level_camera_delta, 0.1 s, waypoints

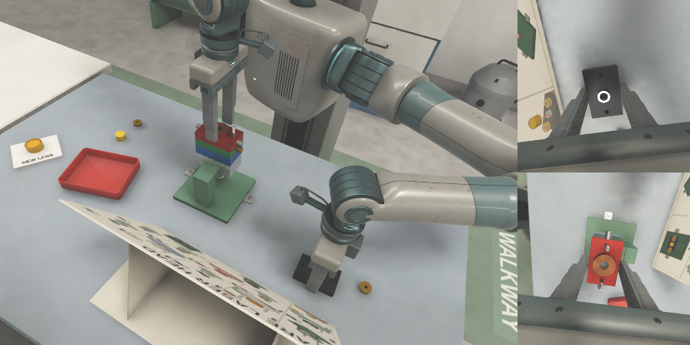R -40 451 545, 0 100 0, -44 0 -90, 56. L 181 631 314, 1 100 0, 44 0 90, 56. Camera 1495, 7 73 68, 100 -9 0

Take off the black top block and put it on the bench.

R500500499 L500502500500500500490
